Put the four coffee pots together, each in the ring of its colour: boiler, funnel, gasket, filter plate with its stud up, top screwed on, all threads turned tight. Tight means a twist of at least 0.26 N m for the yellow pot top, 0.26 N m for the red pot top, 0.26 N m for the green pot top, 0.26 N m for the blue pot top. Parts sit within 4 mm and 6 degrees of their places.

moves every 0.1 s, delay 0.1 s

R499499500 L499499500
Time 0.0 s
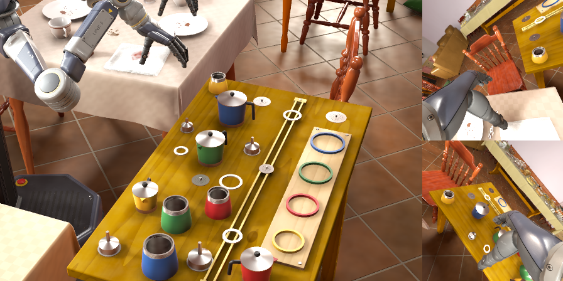C536 R464727665500600500600500503096t515488623i521606624m504606625r487607622l472604602e399718610 L470741775500600500400500497096t515512623i521394624m504394625r487393622l472396602e397739812

hold
Li501500500r500511501l500502501
Li502500500m501500500r500542494l502524507
Lm502500500r502564467l506554496
Li502500500r503553448l507562468
Lr502525453l504539454
Ll501512464
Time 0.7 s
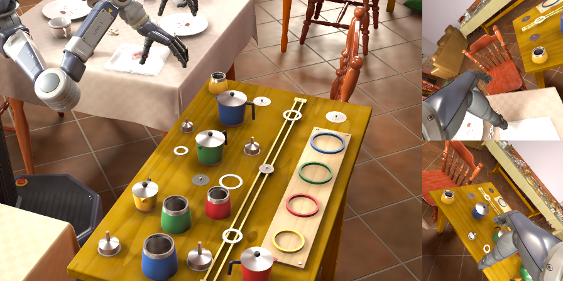C536 R464727665500600500600500503096t515488623i521606624m504606625r487607622l472604602e399718610 L470741775500600500400500497096t515512623i523394624m506394625r489456593l477449599e397739812

Ll500500483
Lr500499497
Lr500500498
Ri501500500r500489501l500498501 Ll501500498
Ri502500500m501500500r500458494l502476507
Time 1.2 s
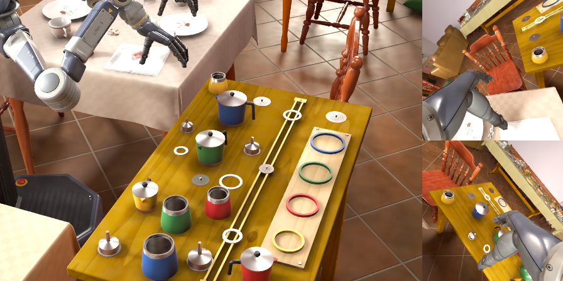C536 R464727665500600500600500503096t515488623i521606624m504606625r487607622l472604602e399718610 L470741775500600500400500497096t515512623i524395624m506394625r490460567l478462561e397739812

Rm502500500r502436467l506446496
Rm502500500r503448447l507438468
Ri501500500r502476454l504461454
Rr501496475l502487462
Rr500500493l500501483
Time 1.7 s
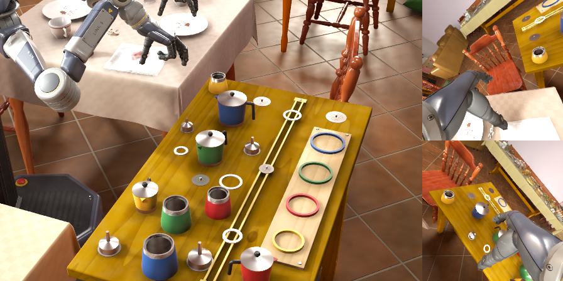C536 R464727665500600500600500503096t515488623i523606624m506606625r490540575l478538578e399718610 L470741775500600500400500497096t515512623i524395624m506394625r490460566l479461560e397739812

hold
R499498500r500500498 L499498500
R499493500l501500499e500493501 L499493500e500493500
R499485500e500486501 L499486500e500486500
R498479500e501480501 L499479501e500480500
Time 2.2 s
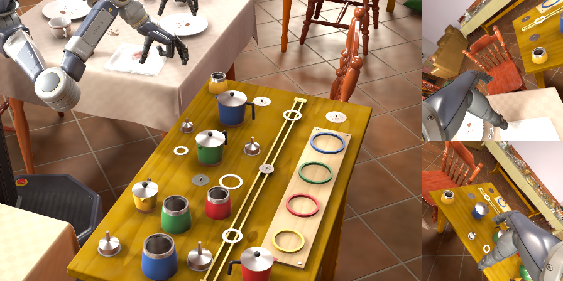C536 R464726665500600500600500503096t515488623i524605624m506606625r490540567l478539561e399717610 L470740775500600500400500497096t515512623i524395624m506394625r490460566l479461560e397738812

R498475501e502477501 L498475500e502477500
R499473501e502476501 L499473500e503476499
R499477500e501478501 L499476500e502478499
R499479500e500480500 L499479500e500479500
R499478500e501479501 L499478500e500479500
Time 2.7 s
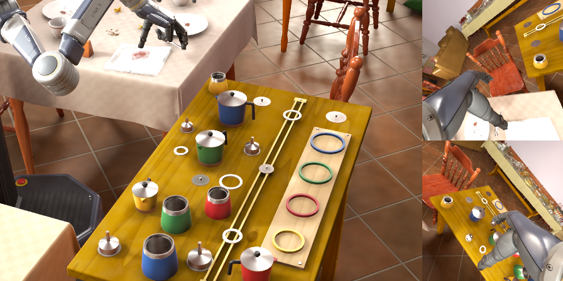C536 R464713665500600500600500503096t515488623i524605624m506606625r490540566l479539560e400705610 L470727775500600500400500497096t515512623i524395624m506394625r490460566l479461560e397726812

R499478500e501479501 L499478500e500479500
R499479500e500480500 L499479500e500480500
R499479500e500480500 L499479500e500480500
R499479500e500480500 L499479501e500480500
R499480500e500480501 L499480500e500480500
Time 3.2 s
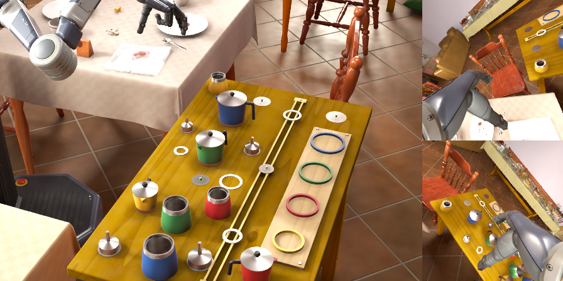C536 R464701665500600500600500503096t515488623i524605624m506606625r490540566l479539560e400693610 L470715775500600500400500497096t515512623i524395624m506394625r490460566l479461560e397714812

R498480500e500480501 L499480500e500480499
R498483501e499482500 L499483500e498482499
R499488501e499487500 L498488500e497487500
R499495500
hold
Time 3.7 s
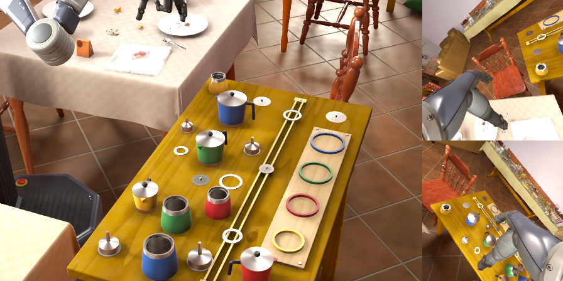C536 R464692665500600500600500503096t515488623i524605624m506606625r490540566l479539560e399683610 L470706775500600500400500497096t515512623i524395624m506394625r490460566l479461560e397705812

hold
hold
hold
hold
B504497498
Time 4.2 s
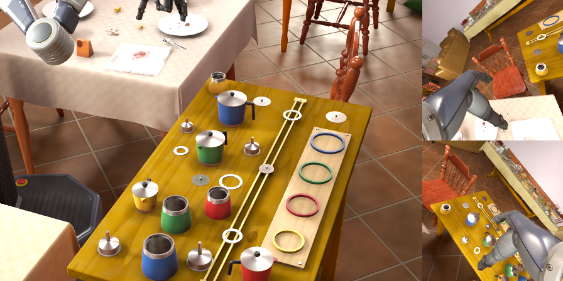C536 R464692665500600500600500503096t515488623i524605624m506606625r490540566l479539560e399683610 L470706775500600500400500497096t515512623i524395624m506394625r490460566l479461560e397705812

B510493495
L501500499 B516488491
B522484488
B528480484
B534476481
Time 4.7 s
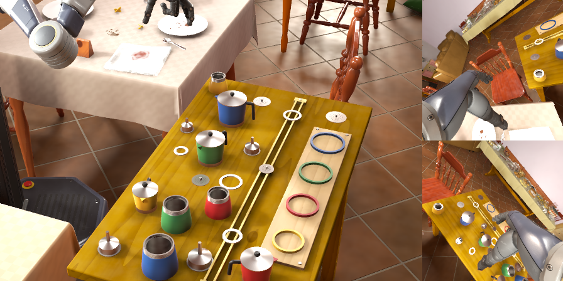C536 R470692656500600500600500500096t515488623i524605624m506606625r490540566l479539560e403683604 L479706766500600500400500500096t515512623i524395624m506394625r490460566l479461560e405704806

B538472479
B542468477
B546465474
B550463472
B552461471
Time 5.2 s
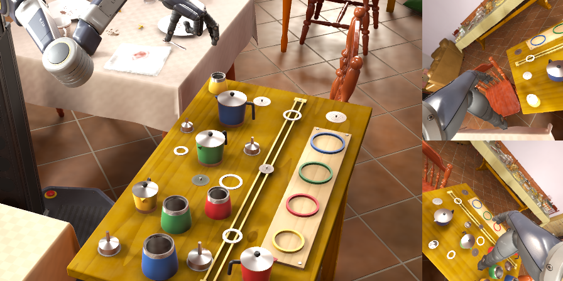C536 R487692627500600500600500491096t515488623i524605624m506606625r490540566l479539560e415683583 L506706736500600500400500509096t515512623i524395624m506394625r490460566l479461560e434704784

B553460470
B555459470
B555459469
B555459469
B553460470
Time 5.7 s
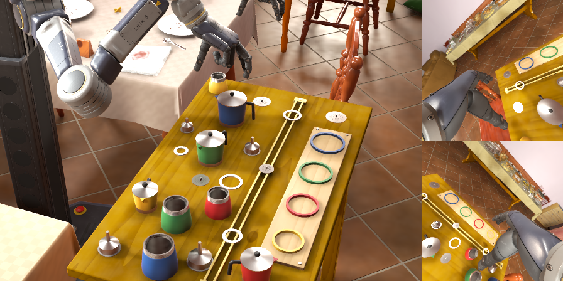C536 R505692587500600500598500480096t515488623i524605624m506606625r490540566l479539560e429683552 L537706693500600500402500520096t515512623i524395624m506394625r490460566l479461560e471704750

B552461471
B549463473
B546466474
B542469476
B538472479
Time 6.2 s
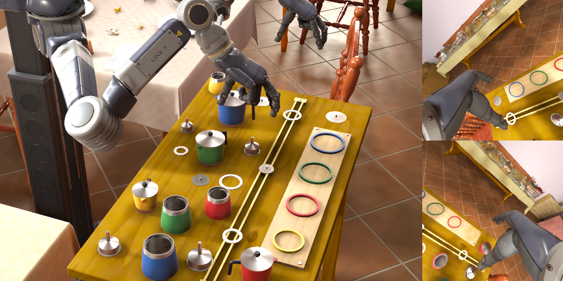C536 R518692549500600500595500470096t515488623i524605624m506606625r490540566l479539560e438683522 L560706651500600500405500530096t515512623i524395624m506394625r490460566l479461560e501704714

B533475482
B528479485
B522484488
B516489491
B509493494
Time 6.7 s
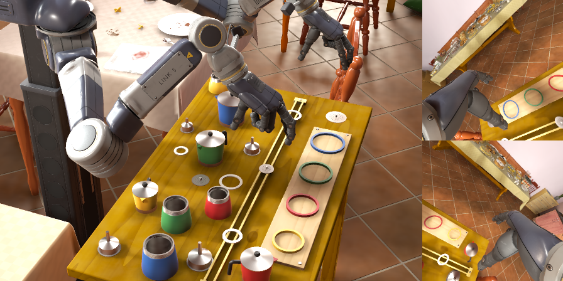C536 R523692526500600500593500464096t515488623i524605624m506606625r490540566l479539560e442683502 L571706625500600500407500536096t515512623i524395624m506394625r490460566l479461560e518704690

hold
hold
hold
hold
hold
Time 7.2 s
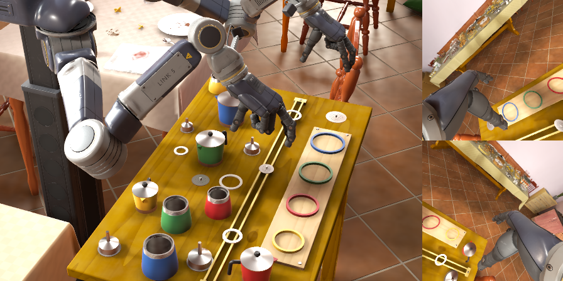C536 R523692525500600500593500463096t515488623i524605624m506606625r490540566l479539560e442683500 L572706624500600500407500536096t515512623i524395624m506394625r490460566l479461560e520705687

hold
hold
hold
hold
hold
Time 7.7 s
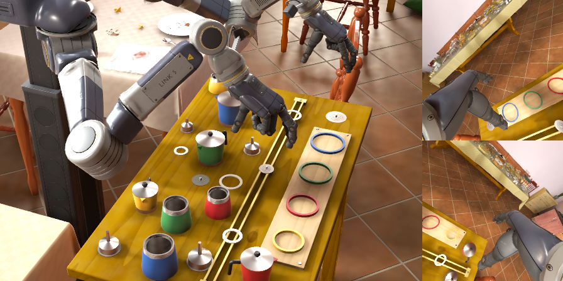C536 R523692525500600500593500463096t515488623i524605624m506606625r490540566l479539560e442683500 L572706623500600500407500536096t515512623i524395624m506394625r490460566l479461560e520704687

L493505509500497500500t500495501i500508501m500505500
L486511519500494500500t500488501i500515501m500512500
L478517532500491500500i500514501m500512500
L471522542500488500500t500487500i500511500m500512500
L467526547500487500500t500494500i500504500m500505500
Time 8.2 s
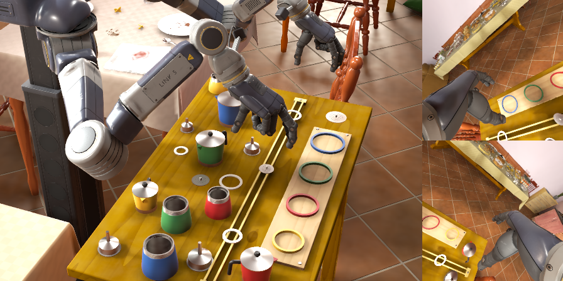C536 R523692525500600500593500463096t515488623i524605624m506606625r490540566l479539560e442683500 L565712634500600500404500526079t515501624i524409626m506405625r490460566l479461560e514711691

L466527549500487500500t500493500i500503500m500505500e450533519
L466527549500487500500t500497500i500499500m500501500e444532513
L466528550501487501500t500490500i500504500m500504500r500499499l500499499e437532503
L466528550501487501500t500499500i500501500r500499500l500499500e431532489
L466527548501487501500t500491500i500504500m500505500r500500499l500500499e429530471
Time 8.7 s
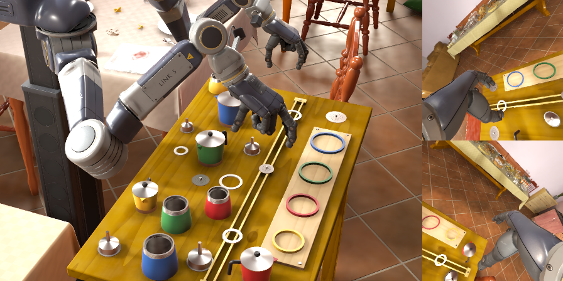C536 R523692525500600500593500463096t515488623i524605624m506606625r490540566l479539560e442683500 L548727660500600500400500502063t515490624i524414626m506412625r490460566l479461559e484729698

L469525543501488500500t500503500i500499500m500501500r500500501l500500501e437524454
L474521537501490500500e452518438
L476520536500491500500
L474522540500490500500e480500415
L470525544501488500500e486492432
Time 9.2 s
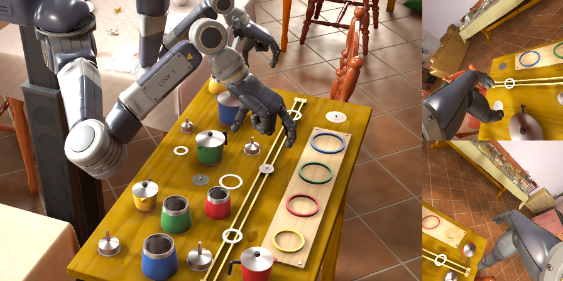C536 R523692525500600500593500463096t515488623i524605624m506606625r490540566l479539560e442683500 L533739682501600499402501481063t515492624i524414626m506414625r490460566l478461560e454741669

L466528547501488501500e487491456
L465529550501487501500e490493475
L465529551501487501500e493496488
L466528550501487500500e498498495
L469527547500486500500e501499499
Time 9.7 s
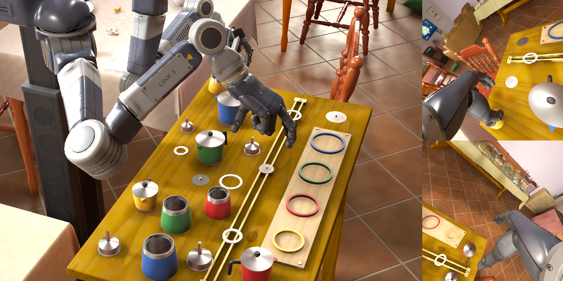C536 R523692525500600500593500463096t515488623i524605624m506606625r490540566l479539560e442683500 L515754708500600500409500459064t515492624i524414626m506414625r490460566l478461560e448737646

L472526541500486500500e503500501
L481521528501489500500
L489516515501493500500
L495509506500496501500
hold
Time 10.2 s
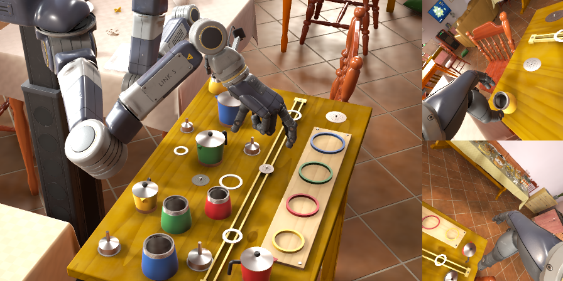C536 R523692525500600500593500463096t515488623i524605624m506606625r490540566l479539560e442683500 L504766723500600500419500442064t515492624i524414626m506414625r490460566l478461560e449737645

hold
hold
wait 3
L500508500501500499500t500497500i500501500m500501500
L501516499t500487500i500505500m500506500r500500498l501500498
L500517499t500496500i500501500m500502500r500500499l501500500
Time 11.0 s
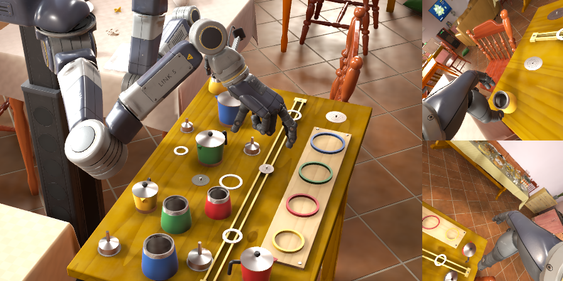C536 R523692525500600500593500463096t515488623i524605624m506606625r490540566l479539560e442683500 L504767723500600500419500441063t515492624i524414626m506414625r490460566l478461560e449737644

L500513500t501486499i499507500m500508499r500500498l501500498
L499508501t500505500i500500499m501499500r500500501l500500501
Lt500506500
Lt499510500i500497500
Lt500496500i500505500m500505500
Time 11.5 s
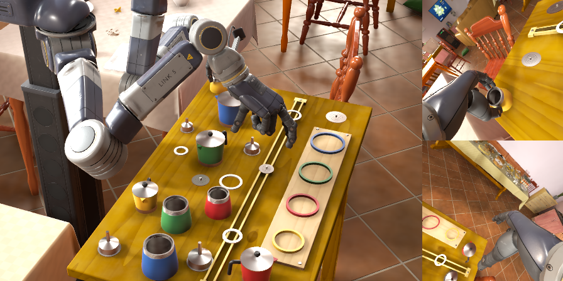C536 R523692525500600500593500463096t515488623i524605624m506606625r490540566l479539560e442683500 L505773723500600501419501441054t515486624i523418625m506418625r490460566l479461559e448736643

Lt500495500m500505500
Lt500494500i500505500m500505500
Lt500495500i500499500m500505500
Lm500505500
Lt500496500m500505500
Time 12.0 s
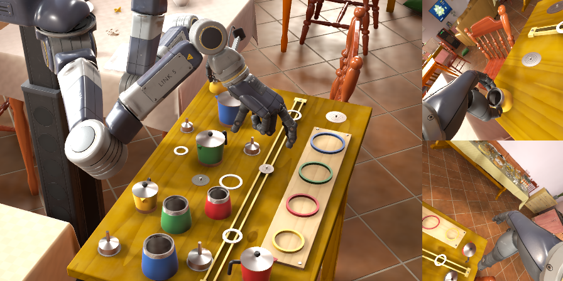C536 R523692525500600500593500463096t515488623i524605624m506606625r490540566l479539560e442683500 L505773723500600501419501441047t515484624i523422625m507423625r490460566l478461560e448736643

Lt500495499i500504500m500503499l500500499
Lt501482496i499510499m499508497r500500497l500500498
L500500500t502471493i499516498m499513496l501500497
Lt502470491i499515497m499515495r500500497
Lt502470491i499516497m500517495r500500497l501499497
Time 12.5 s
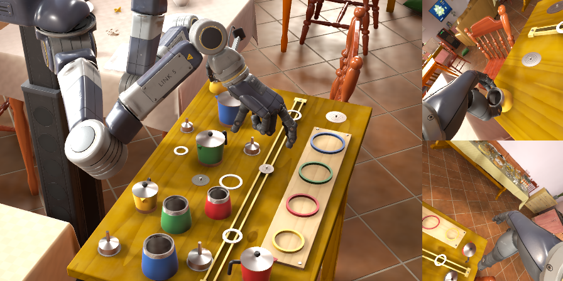C536 R523692525500600500593500463096t515488623i524605624m506606625r490540566l479539560e442683500 L505773723500600501419501441042t515481624i523423625m506424625r490460564l478461558e448736643

Lt502470491r500500497
Li498516497l500500498
Lr500500497l500500498
Lt501477494i498512498m500513496l500500498
Lt500479495i499511498m500512497r500499497l500499498
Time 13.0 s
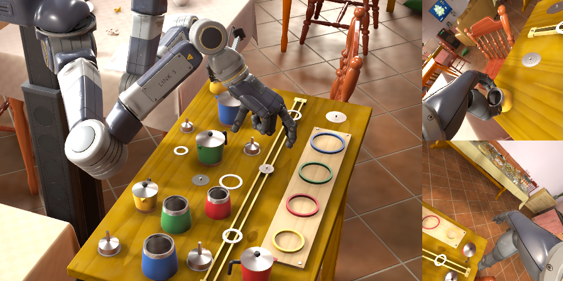C536 R523692525500600500593500463096t515488623i524605624m506606625r490540566l479539560e442683500 L505773723500600501419501441041t516480624i524424625m506425625r490460560l479460554e448736642

Ll500499498
L499500501r500499498l500499498
L498499502
hold
Lt501478495r500499499
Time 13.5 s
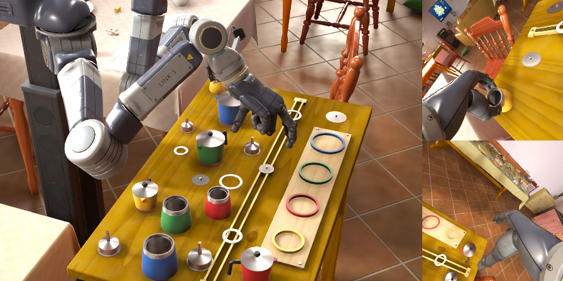C536 R523692525500600500593500463096t515488623i524605624m506606625r490540566l479539560e442683500 L504773723500600501419501441042t515481624i524424625m506425625r490459557l478459551e448736643

Lt502475494i498512498m500514496
Lt502472492i498514497m500515495r499498499
Lt503469491i498515497m500517495
Le494500503
Lm499516495e489500506
L500500500t502476494i498511498m499512496l500499499e488500507
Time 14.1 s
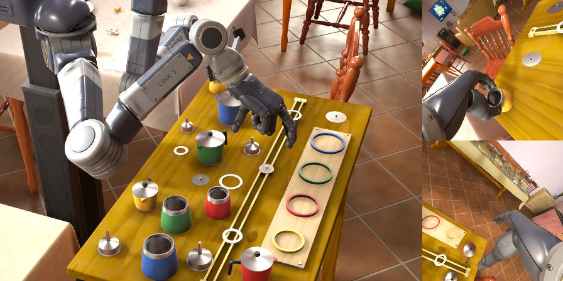C536 R523692525500600500593500463096t515488623i524605624m506606625r490540566l479539560e442683500 L504773723500600501419501441041t515481624i524425625m507425625r490457556l478459551e447736643

Lt502478495m499511497e488500506
Le488499507
Ll501500500e488499507
Le488499507
Rt500501500i500499500m500499500 Le488499508
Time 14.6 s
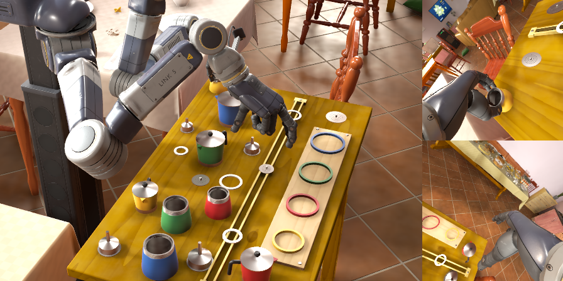C536 R523692525500600500593500463096t515488623i524605624m506606625r490540566l479539560e442683500 L505773723500600501419501441041t516481624i523425625m506425625r489457556l478458550e440736647

R495505504500497500500t500509501i500492501m500491500 L499492501
R489513508500493500500t500512501i500492501m500488500 L499480501t501476494m500512496
R480525513500488500500t500507501i500493501 L499464501500502500500t501473493i499513498m500514496
R472536519500483500500t500504500i500495500 L499449500500504500500t501470491i499514497m500515495
R467544523500480500500t500505501i500496500m500498500l500500499e460540509 L501441494500507500500t501468490i498515497m500516495
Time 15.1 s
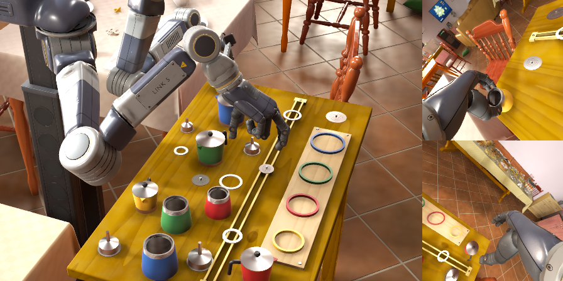C536 R519698528500600500596500473083t515498624i524597625m506596625r490540566l479539560e438689500 L505765723500600501418501442041t516481624i523425625m506425625r489457556l478458550e439737650

R465547525500479500500t500516501i500492501m500493500r500500498l500500497e455540514 L503439485500510500500i498515497
R464548525500479500500t500505500i500499500m500497500r500501500l500500499e453540521 L506451470499511500500t502469491
R464548525500479500500t500496499i500501500m500501500l500500501e452539527 L510470452499512501500
R464548525500479500500t500491499r500500501e452534532 L513487441500512501500
R464548525500479500500l500500501e451528536 L513500436500511500500e453488491
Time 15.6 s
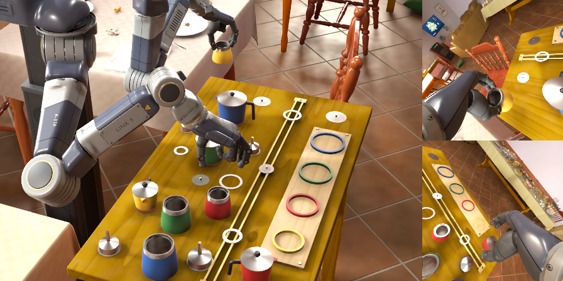C536 R501724541500600499599500512071t515506625i524592626m506591625r490540566l479539559e413711510 L508739710500600501410501457041t515481624i523425625m506425625r489457556l478458550e448740658

R464547525500479500500e451518536 L513506436499511499500e449485497
R465547526500479500500e453504528 L513508436499512499500
R467546525500479500500e458481505 L514509437499512500500
R469544523500479501500e469463483 L515509437499512500500
R475537516501482501500e486462475 L515509437499511500500
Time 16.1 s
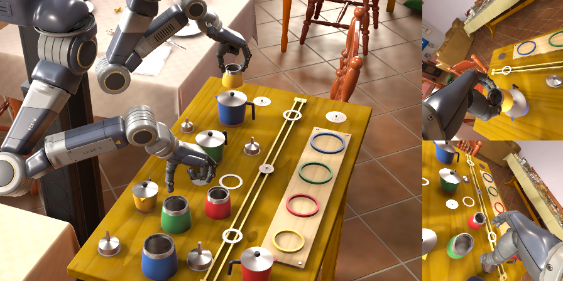C536 R482750555501600499587499549079t515500624i524593626m506594625r490540566l478539560e387716524 L515741675500600501403500478041t515481624i523425625m506425625r489457556l478458550e427734660

R485528508501486501500e500471476 L515508436499511499500
R493516503500492501500e506483483 L514508436500511499500
R498506502500497500500 L514508437500512500500
L514508438499512500500
L513507438499511500500
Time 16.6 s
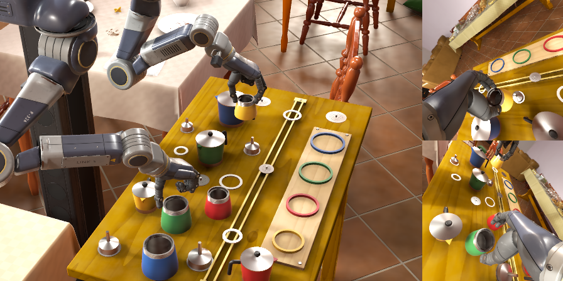C536 R475762559500600500575500566079t515500624i524593626m506594625r490540566l478539560e385704515 L523746640501600501400501499041t515481624i523425625m506425625r489457556l478458550e439739670

L513508437499511500500
L514508437499512500500
L514508437499512500500
L514507438499511500500
L514507438499511500500
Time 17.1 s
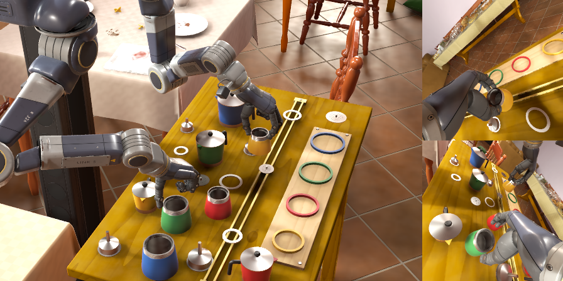C536 R475762559500600500575500566079t515500624i524593626m506594625r490540566l478539560e385704515 L531751605501600501402501520041t515481624i523425625m506425625r489457556l478458550e469740668

L514508437499512500500
L514508437499512500500
L514507437499511500500
L514507438498511500500
L514508438498512500500
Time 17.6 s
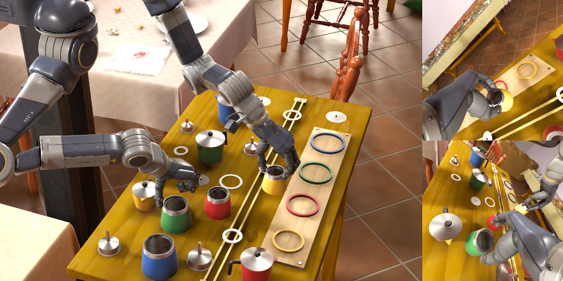C536 R475762559500600500575500566079t515500624i524593626m506594625r490540566l478539560e385704515 L538756571501600502409500540041t515481624i523425625m506425625r489457556l478458550e493731652

L514511441498512500500
L512515446498512500500
L508518463499510500500
L504519485499507500500
L501514499498505500500
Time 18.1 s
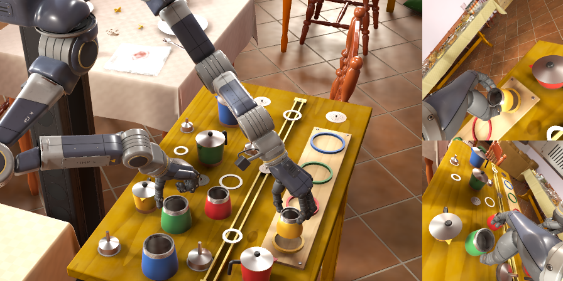C536 R475762559500600500575500566079t515500624i524593626m506594625r490540566l478539560e385704515 L545763541501600501419500559041t515481624i523425625m506425625r489457556l478458550e501717632

L500507503
hold
hold
hold
hold
